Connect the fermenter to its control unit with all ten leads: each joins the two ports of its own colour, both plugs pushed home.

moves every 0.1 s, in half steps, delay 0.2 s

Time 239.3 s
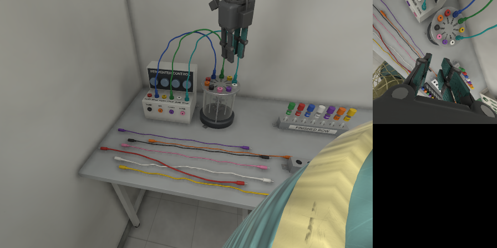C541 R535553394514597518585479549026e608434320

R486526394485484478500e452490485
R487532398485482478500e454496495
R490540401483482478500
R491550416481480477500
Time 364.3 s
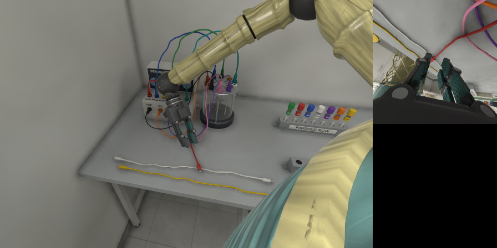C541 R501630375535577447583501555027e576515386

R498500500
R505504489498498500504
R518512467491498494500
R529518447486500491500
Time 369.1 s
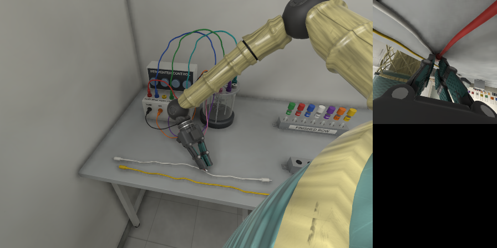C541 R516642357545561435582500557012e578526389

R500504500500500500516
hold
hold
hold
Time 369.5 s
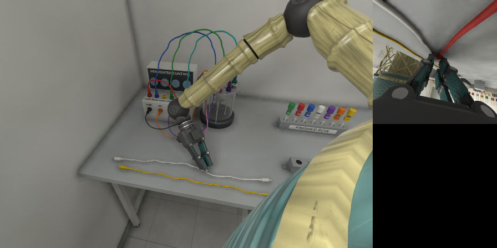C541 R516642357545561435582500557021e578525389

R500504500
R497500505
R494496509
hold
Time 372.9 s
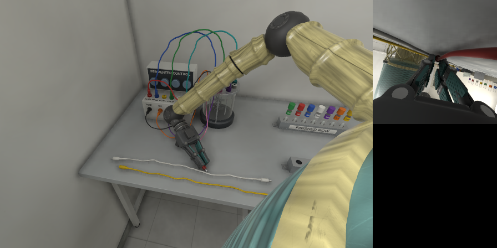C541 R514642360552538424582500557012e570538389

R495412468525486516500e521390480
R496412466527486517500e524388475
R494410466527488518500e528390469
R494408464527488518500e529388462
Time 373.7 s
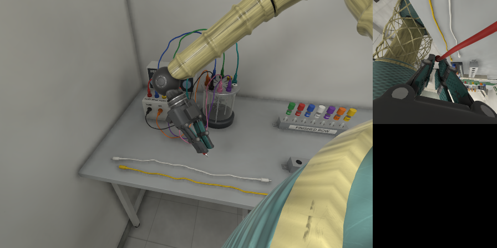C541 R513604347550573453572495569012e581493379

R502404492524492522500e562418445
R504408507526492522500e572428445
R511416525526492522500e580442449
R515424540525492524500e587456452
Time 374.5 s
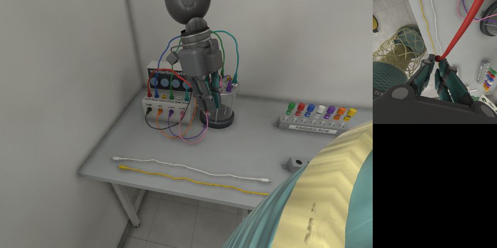C541 R516566351523597493565490575012e612462356

R527466597520494521500e583522486
R528474601518494521500e576530491
R528478603516494518500e571534496
R528480603514494518500e564540500
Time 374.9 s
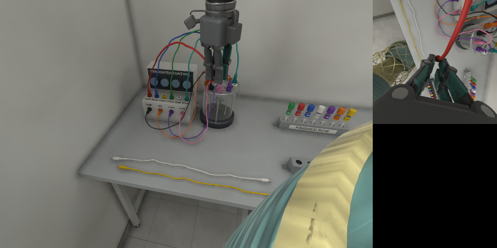C541 R521555371505599510563489577012e633465351

R528484603510494517500e556542505
R527484605509496516500e552544506
R529484605507494516500e545546508
R528486603505494515500e539546509
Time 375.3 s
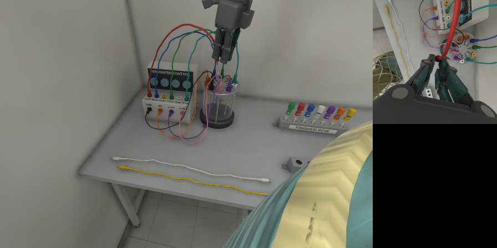C541 R528551393490598519561491579012e647473351

R526492602503492515500e529546515
R521502603503492515500e520546519
R510522597503494513500e506544526
R501544586502494511500e495544532
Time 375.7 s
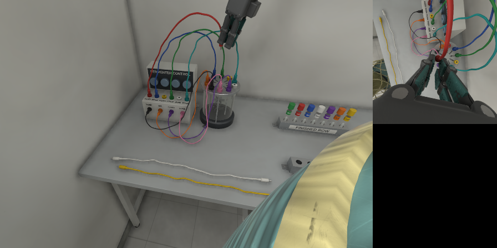C541 R534547416478595521558496582012e655483354

R487566565503496507500e482538535
R476580544501498504500e476532533
R469588528e470530534
R467588519e468528534
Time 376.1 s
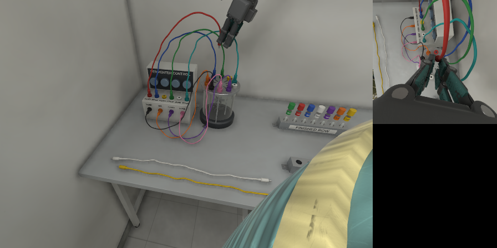C541 R535556435469593520554500584012e654492360

R470580514e471524528
R475564511e474518523
R487536503
R494510499
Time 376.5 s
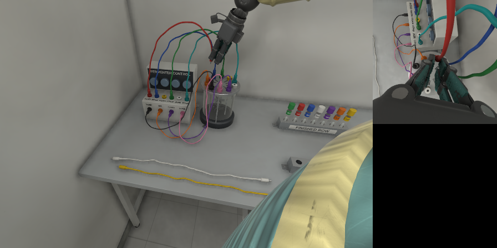C541 R529574440468593520554500584012e648498367

hold
R499500498
hold
R500504500
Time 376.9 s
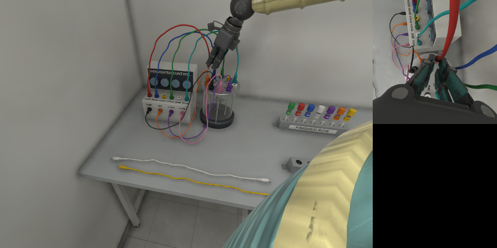C541 R527579441468593520554500584012e646500369

R502520500
R504538501
R501542502
R500534500
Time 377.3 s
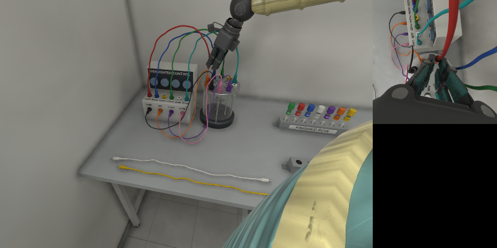C541 R528581441468593520554500584012e646500369

R500524498e501514506
R499518498
R500516500
R500514500
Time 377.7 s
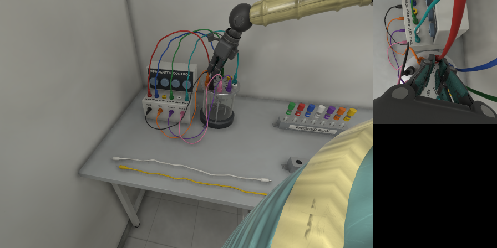C541 R528588441468593520554500584012e645503371

R499510498
R499506498
hold
hold
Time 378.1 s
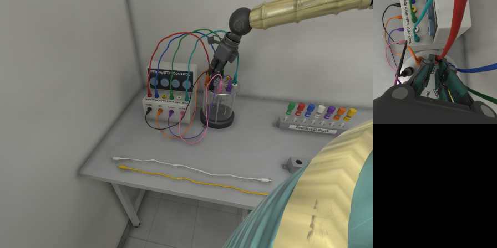C541 R528591441468592521554500584012e646504371

hold
R500514498497500497500
R502528499495500495500
R504536499494500492500
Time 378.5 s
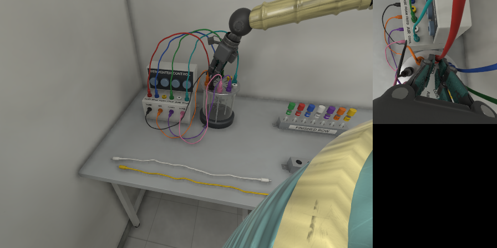C541 R528591441468592521554500584012e645504371

R506544499494500490500
R506540499494500492500
R506540499
hold
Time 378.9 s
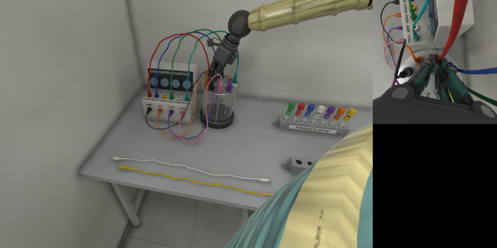C541 R528593441469593521554499584012e644504372

hold
hold
R504528499493500494500e492512508
R502518500495500497500e495508505
R500508500497500497500e495502503
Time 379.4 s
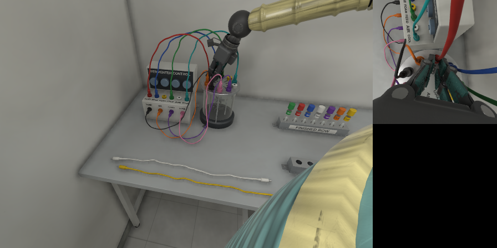C541 R528593441469593521554499584012e644504372

R498500500500500500500e498500501
R498498500
hold
hold
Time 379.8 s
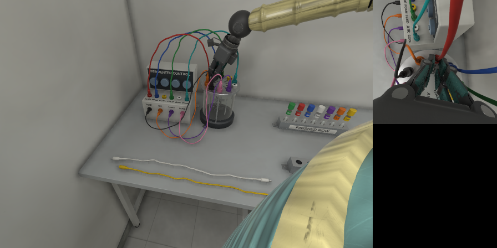C541 R528593441468593520554500584012e645505371

hold
hold
R498496500
hold
hold
R498496500500500500514
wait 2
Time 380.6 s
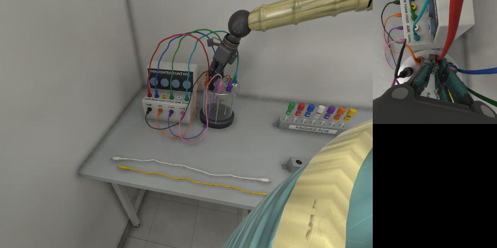C541 R528593441469593520554500584012e645505372

hold
hold
hold
hold
hold
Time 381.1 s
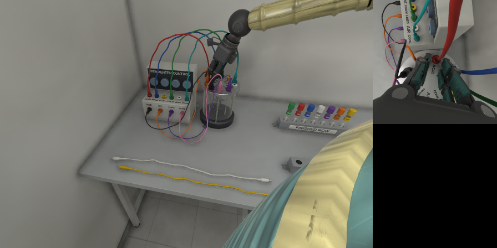C541 R528592441469593520554500584027e645504372

hold
hold
R500500500
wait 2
R512482491
R527460482
R534432475e544482469
R534416477e545480465
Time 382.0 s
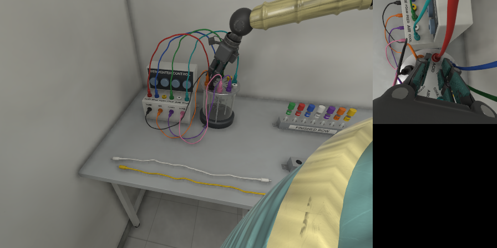C541 R530590441469593520554500584027e646504371

R532404479e539474464
R530402478e535472463
R527398473496502499500e531472464
R522396468492506500500e524470467
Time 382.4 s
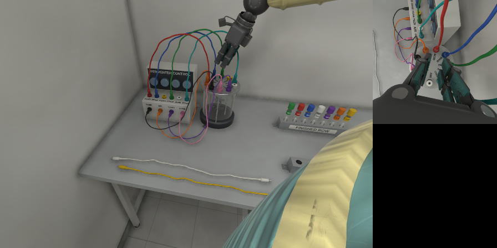C541 R537571435468593520554500584027e656499363

R511398461487512501500e515468473
R502402455481516502500
R489408450474520504500
R480416446472522506500
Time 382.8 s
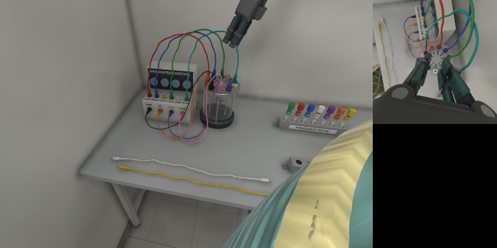C541 R542549428468593516559506580027e661493356

R474428445470524503500e483470492
R471438448470524505500
R466454451472526508500
R464468453473526508500
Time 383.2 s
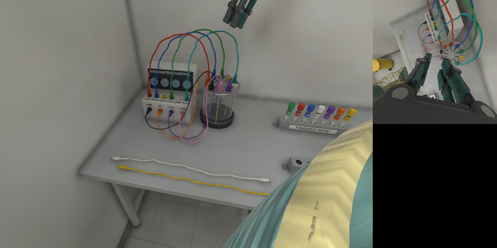C541 R538532416466594503571524566027e659485352

R463482455475526509500
R460496458475528511500
R460510462477528511500e497504503
R459518466477528511500e499508506
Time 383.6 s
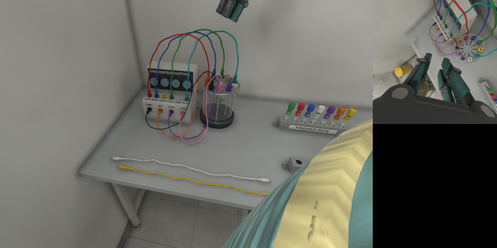C541 R530526406460591492580539544027e657481351

R459526466477530511500e499506506
R457532465477530511500e499504504
R456538467479528512500e497506505
R456544469479528510500e496506507
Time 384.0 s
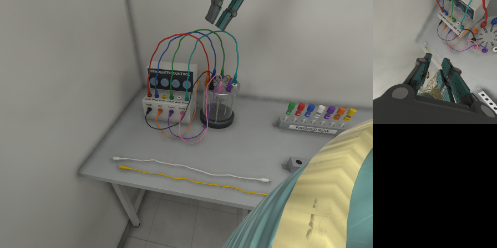C541 R521530398450586487584551518027e656481351

R455548471479530510500e494504509
R455552471479530512500
R456556469479530512500
R455560471479530510500
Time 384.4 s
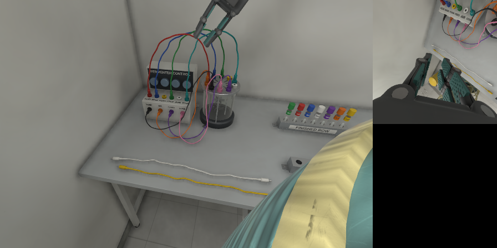C541 R511540391441580486581558490027e655482353

R455562473481530510500
R452566475481530510500e472498516
R452568475481530510500e463494518
R454572475482532508500e451484515
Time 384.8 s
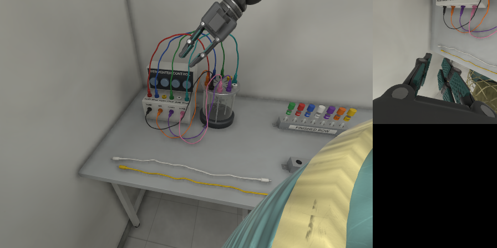C541 R501553385433573489571560463027e650481355

R452572475482532506500e434470511
R451574472483532504500
R452574475483532502500
R452574475483532502500
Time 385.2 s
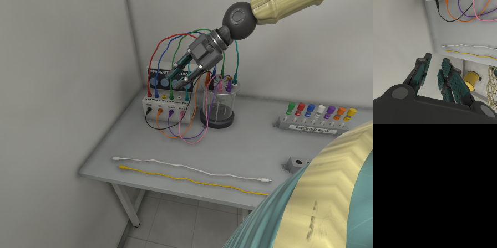C541 R490569380427568495556556439027e639477359

R452576475481532502500
R452578475482532500500
R452576477482532498500
R452574475480532497500
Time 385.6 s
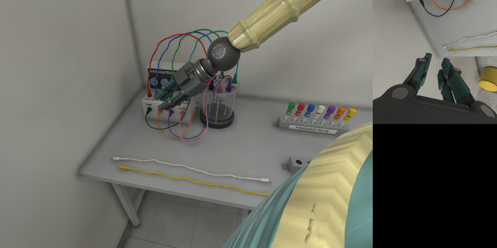C541 R480586374426567503538546420027e616469361

R455576473480532497500e373504508
R454576475478530497500e377514507
R452576475476528497500e389526509
R453574473476528497500e399534510
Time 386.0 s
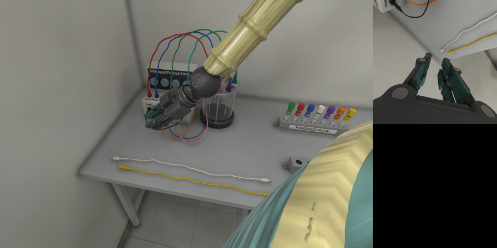C541 R470603369429570510518532407027e588468363

R455572473476528497500e409542512
R457572474476528497500e417548514
R456570476476526497500
R460564478476522497500
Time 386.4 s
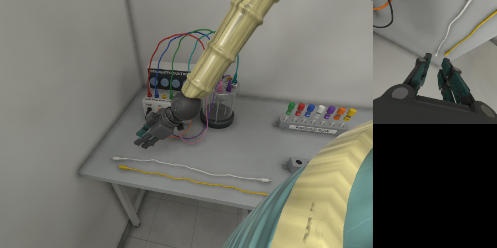C541 R459619363433574512497513401027e565476366

R476538486486512497500
R493510494496504499500
hold
hold
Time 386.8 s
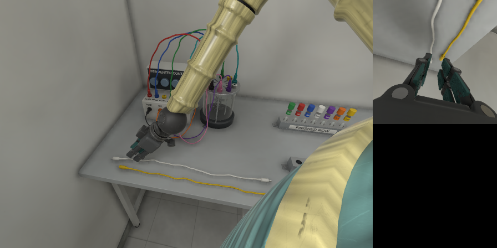C541 R452630360437577510484500401027e553486368

hold
hold
R480506506501496513504
R458512511502492525500
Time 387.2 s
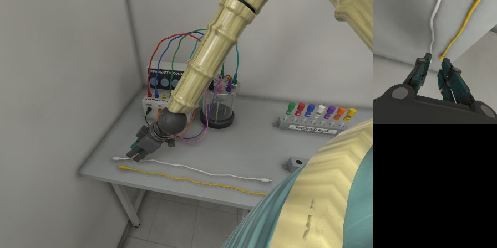C541 R452630360437577510484500401027e552486368

R451518517501492529500
R449516517503492531500
R446514512503492533500
R448516513503492533500e562658549
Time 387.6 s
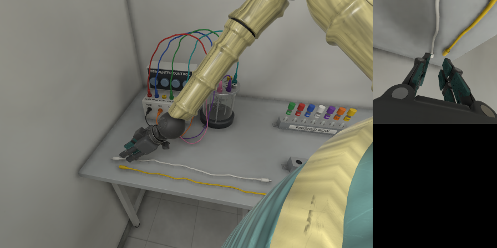C541 R443633362424565508489499401031e561502379

R451520515503492533500e557662536
R454520514503492531500e551658526
R469524509503496523500e538626515
R484530507501498513500
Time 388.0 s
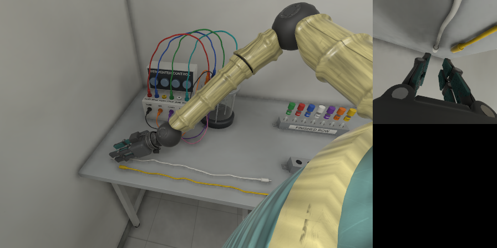C541 R432637365411545504495499400031e573534389

R493534503501498506500
R498520501
R500512498
hold
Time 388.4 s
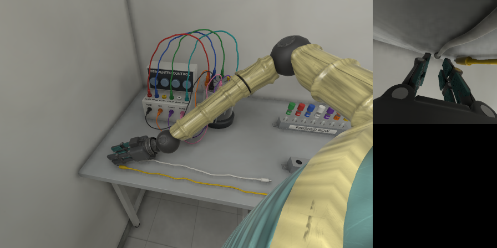C541 R429643367407538502497500400031e578554391

hold
R498502500500500500470
hold
hold
hold
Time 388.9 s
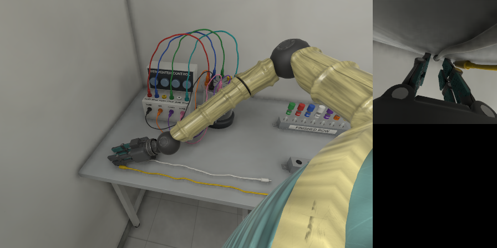C541 R429644366407537503497500400031e579556391

hold
hold
hold
hold
